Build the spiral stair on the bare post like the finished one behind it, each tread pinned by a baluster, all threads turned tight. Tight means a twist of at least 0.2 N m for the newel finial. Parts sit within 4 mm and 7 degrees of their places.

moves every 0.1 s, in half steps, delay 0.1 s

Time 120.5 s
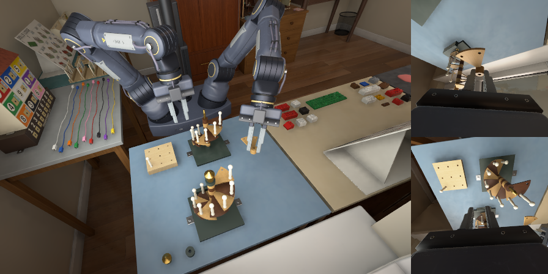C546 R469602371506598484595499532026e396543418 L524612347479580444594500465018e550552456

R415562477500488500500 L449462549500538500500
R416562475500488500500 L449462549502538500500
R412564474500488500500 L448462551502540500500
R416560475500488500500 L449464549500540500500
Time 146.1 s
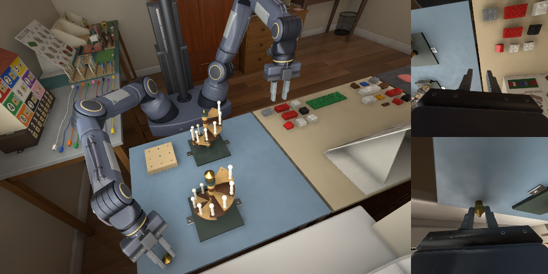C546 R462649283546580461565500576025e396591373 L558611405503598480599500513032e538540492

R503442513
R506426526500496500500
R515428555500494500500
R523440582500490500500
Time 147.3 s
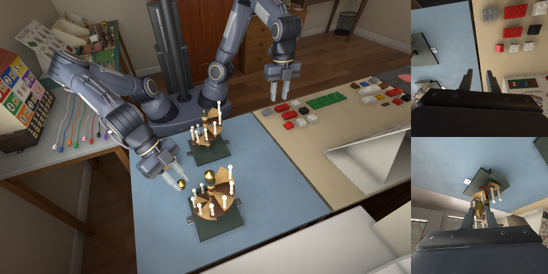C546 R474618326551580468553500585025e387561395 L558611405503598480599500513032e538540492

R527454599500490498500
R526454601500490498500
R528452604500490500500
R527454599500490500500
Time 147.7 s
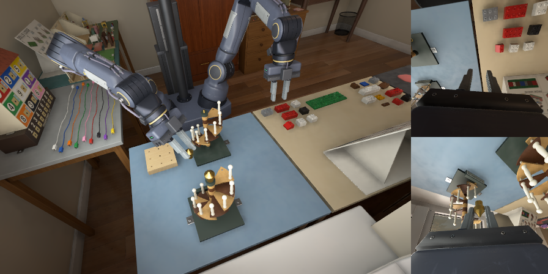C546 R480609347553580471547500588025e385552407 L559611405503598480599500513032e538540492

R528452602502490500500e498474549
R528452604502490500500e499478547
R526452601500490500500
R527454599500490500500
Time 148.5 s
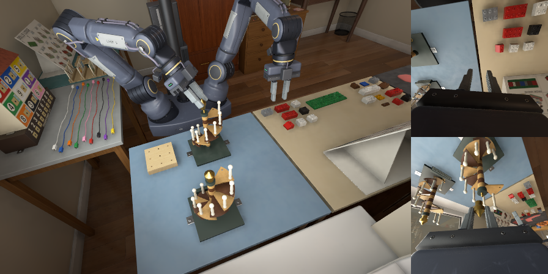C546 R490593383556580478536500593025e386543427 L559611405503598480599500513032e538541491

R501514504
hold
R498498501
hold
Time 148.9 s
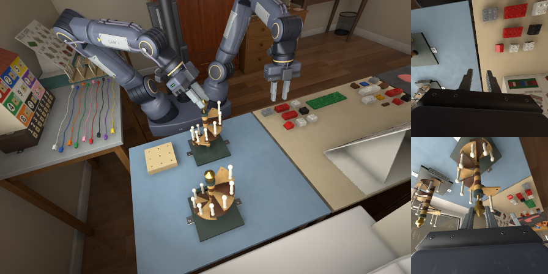C546 R491595384556580479536500593025e386543427 L559611405503598480599500513032e539541491

R498500501
R498504501
R496510501502500499500
R498512501
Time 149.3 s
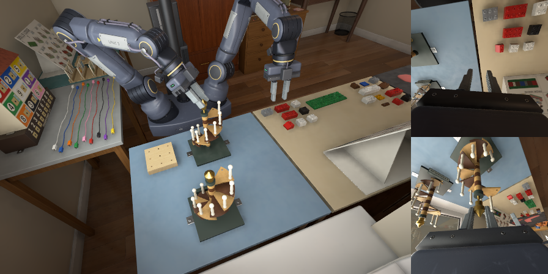C546 R491596384556580479536500593025e386542428 L559611405503598480599500513032e538541491

R498512501
R500510502
R498508501
R500506502
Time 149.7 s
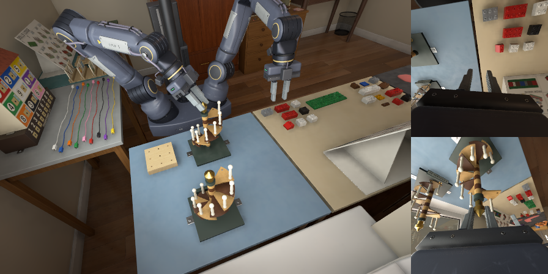C546 R490598384556580479536499593025e386543427 L559611405503598480599500513032e538541491

hold
hold
R498502501500500500510
hold
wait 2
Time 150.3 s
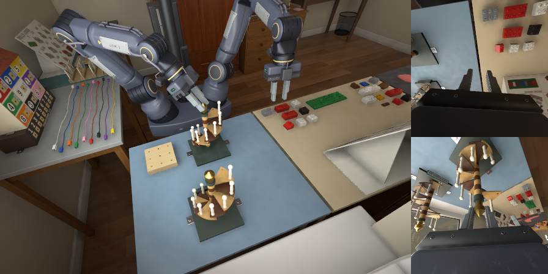C546 R490599384557580479536499593025e386543427 L559611405503598480599500513032e539541491

hold
hold
R500498502500500502500
R500498502502500507500
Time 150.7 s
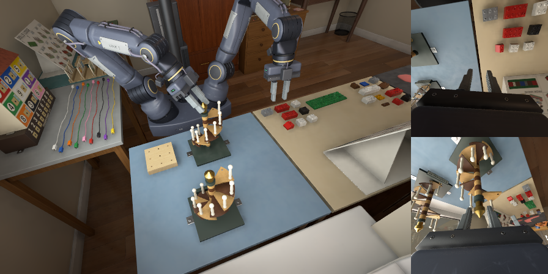C546 R490599384556580479536499593035e386543427 L559611405503598480599500513032e539541491

R499500504505500514500
R498502501507500522500
R498502501509500529500
R498502501512500534500
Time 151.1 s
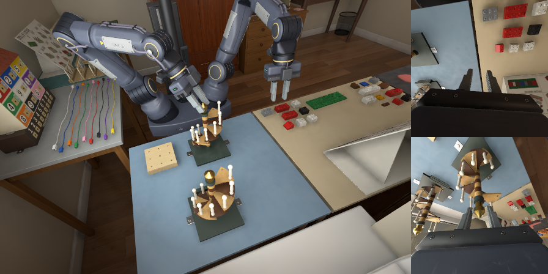C546 R490600384547587483536500593035e388544422 L559611405503598480599500513032e539541491

R497502503514500536500
R495502503512500536500
R495500503512500536500
R495500503512500534500
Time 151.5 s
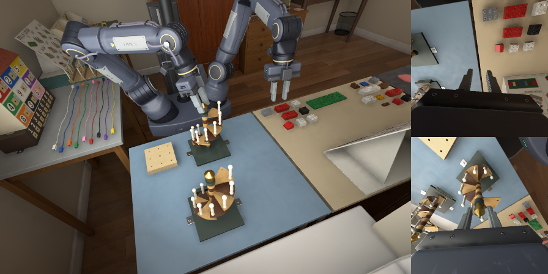C546 R490600385524597491536500593035e398547410 L559611405503598480599500513032e538541491

R497500503511500532500
R497500503508500527500
R497498503507494520500
R496500501503458511500e520518476
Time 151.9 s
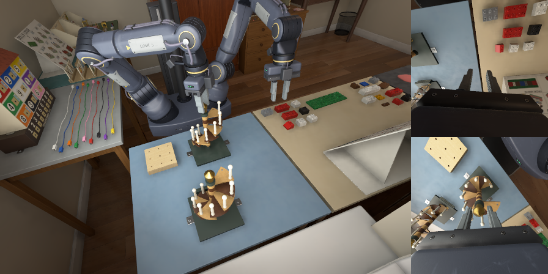C546 R489600385503600499535500594035e410550403 L559611405503598480599500513032e538541492

R496500501501420504500
R498500501500398500500
R500498502500394500500
R498498501500394500500e499524471
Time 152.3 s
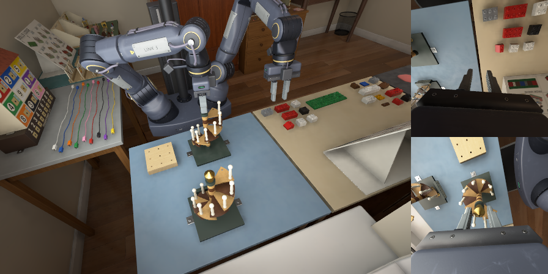C546 R489600385500600500481500598035e413553398 L559611405503598480599500513032e538541492

R498498501500394498500
R498500501500394498500
R500500502500394500500
R500500502498392500500e505512487
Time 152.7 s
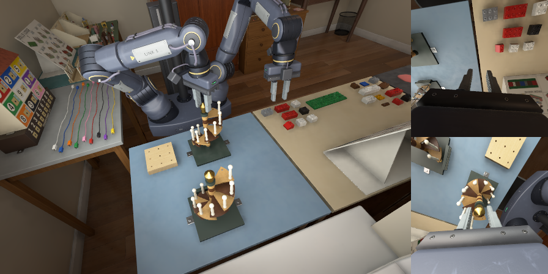C546 R489600385500600500420500560035e413558393 L559611405503598480599500513032e538540492

R500498502500394500500
R498498501500394500500e500502498
R498500501500392500500e500500500
R498498501498392500500e499496504
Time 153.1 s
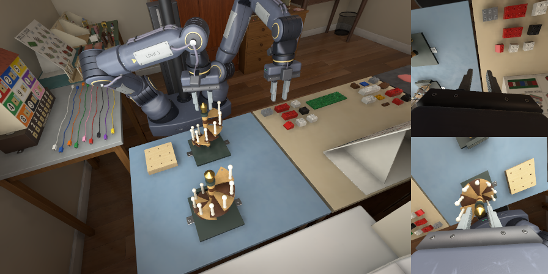C546 R489600385500600500401500489035e414560391 L559611405503598480599500513032e538540492

R500498502500400500500
R500498500500436500500
R498500500
hold
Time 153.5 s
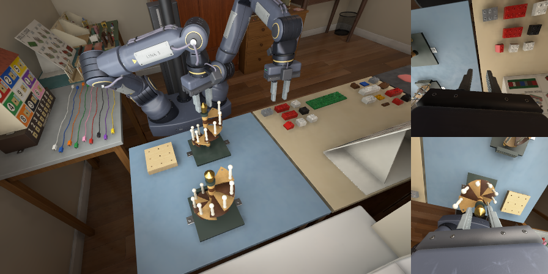C546 R489600385500600500422500437035e414561390 L559611405503598480599500513032e538541492

R497498503500500500465
hold
hold
hold
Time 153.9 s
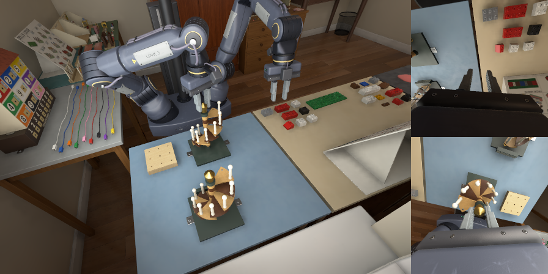C546 R489600385500600500422500437025e414561390 L559611405503598480599500513032e538540492

R500500502500508498500
R500500502500544498500
R500500502500584500500
R500500502500608500500
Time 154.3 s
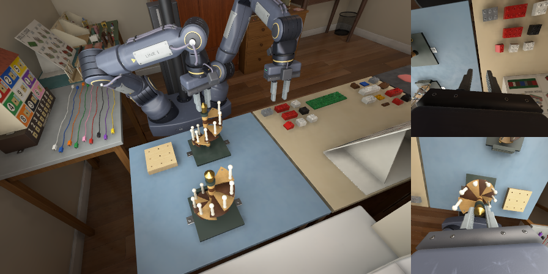C546 R489600385500600500412500453025e413560391 L559611405503598480599500513032e538540492

R500500502500610500500
R500500502500610500500
R500500502500612500500e501482523
R500500502500612500500
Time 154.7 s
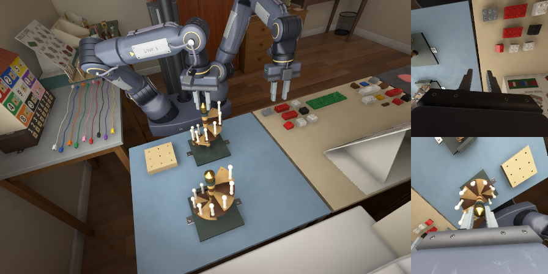C546 R489600385500600500404500529025e413554397 L559611405503598480599500513032e538541492

R500500502500612500500
R500500502500612500500
R500500502500612500500
R500500502500612500500
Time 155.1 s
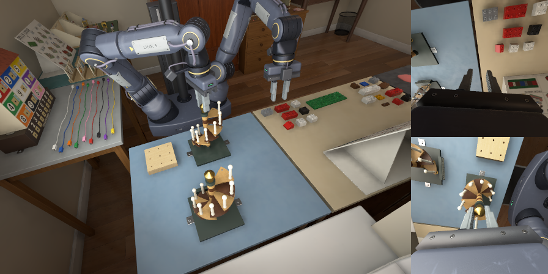C546 R489600385500600500453500588025e413551402 L559611405503598480599500513032e538541492

R500500502500612500500e504488516
R500500502500610500500
R498500501500612500500
R500500502500612500500
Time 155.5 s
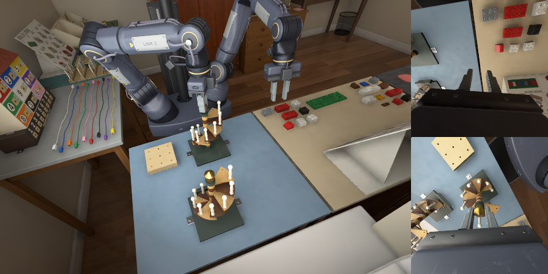C546 R489600385500600500530500595025e414548406 L559611405503598480599500513032e538540491

R500500502500612500500
R500500502500610500500
R500500502500612500500
R500500502500614500500
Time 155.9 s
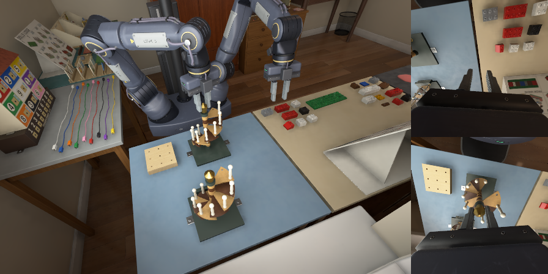C546 R489600385500600500589500546025e415545411 L559611405503598480599500513032e538540491

R500500502500610500500e505494512
R500500502500610500500
R500500502500614500500
R500500502500612500500
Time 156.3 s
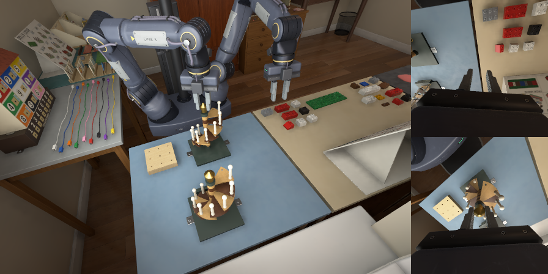C546 R489600385500600500595500470025e416543414 L559611405503598480599500513032e538540491

R500500502500610500500
R500500502500612500500
R500500502500610500500
R500500502500612500500
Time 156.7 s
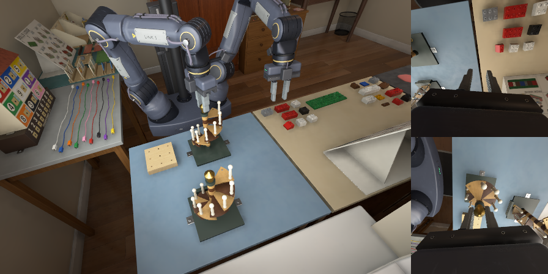C546 R489600385500600500546500411025e418541418 L559611405503598480599500513032e538540491

R500500502500604500510
R500500502500566500500
R500500502500528500500
hold
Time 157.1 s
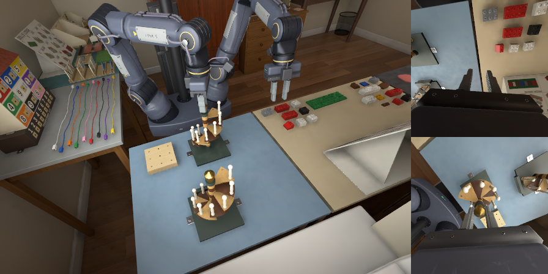C546 R489600385500600500488500401031e419540421 L559611405503598480599500513032e538540491

hold
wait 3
R496500501
hold
hold
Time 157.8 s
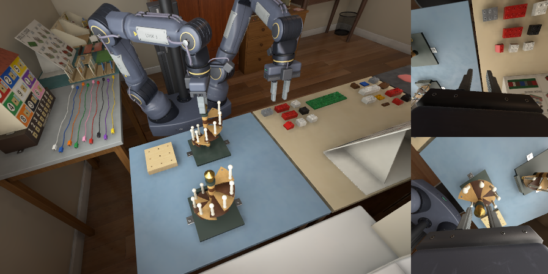C546 R489601385500600500488500401035e419540421 L559611405503598480599500513032e538540491

hold
R498500501500454500500e493506486
R498500501500408500500
R498500500500384500500
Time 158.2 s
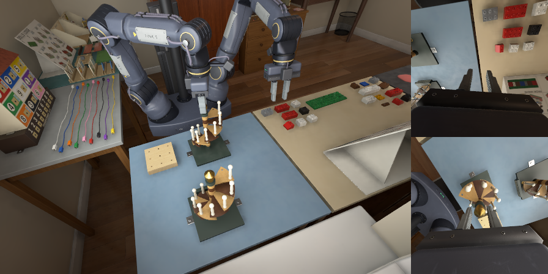C546 R489601385500600500508500400035e419541420 L559611405503598480599500513032e538540491

R500498502500382500500 L498498501
R500498502500382500500
R498498501500382500500
R498500501500382500500
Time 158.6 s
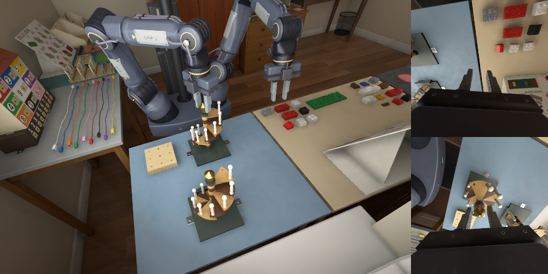C546 R489601385500600500579500439035e417542417 L559611405503598480599500513032e538541492

R498500501500382500500
R498500501502382500500
R498498501502382500500e494512474
R500498502500380500500
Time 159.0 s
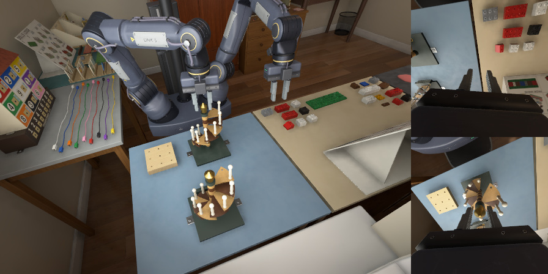C546 R489601385500600500598500517035e416544413 L559611405503598480599500513032e538541492

R500498502500382500500
R500500502500382500500
R498500500500382500500
R498498501500380500500
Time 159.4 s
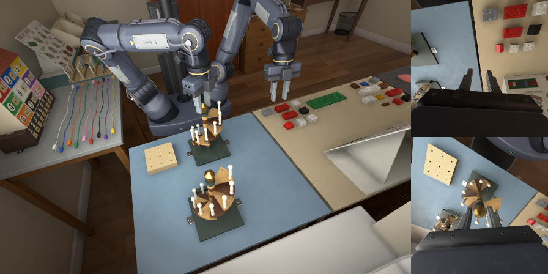C546 R489601385500600500554500584035e415546409 L559611405503598480599500513032e538540492

R498498501500382500500e494518474
R498498501500380500500
R498500501500380500500
R500498502500382500500
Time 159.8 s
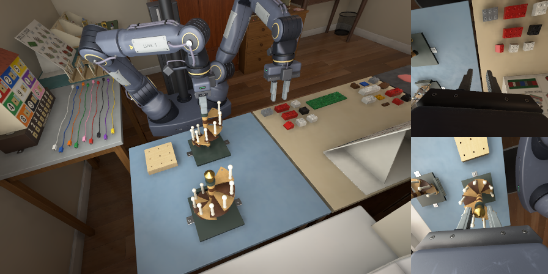C546 R489601385500600500473500596035e413549404 L559611405503598480599500513032e538541492

R500500502500384500500
R498500501500380500500e497522470
R498500501500380500500
R498498500500384500500
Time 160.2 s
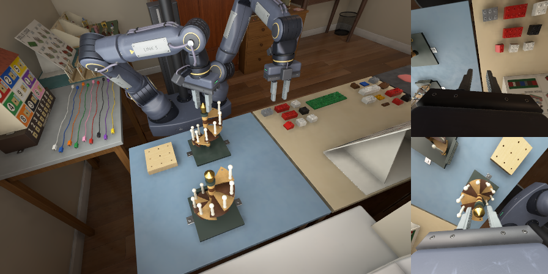C546 R489601385500600500411500545035e413553399 L559611405503598480599500513032e538540492

R498498501500382500500
R498500501500382498500e501528469
R500500502500390500500
R500500502500426500500
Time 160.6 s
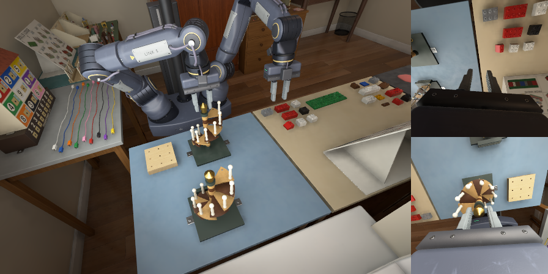C546 R489601385500600500406500465035e412557394 L559611405503598480599500513032e538540492

hold
R498498501
R498498501500500500465
hold
hold
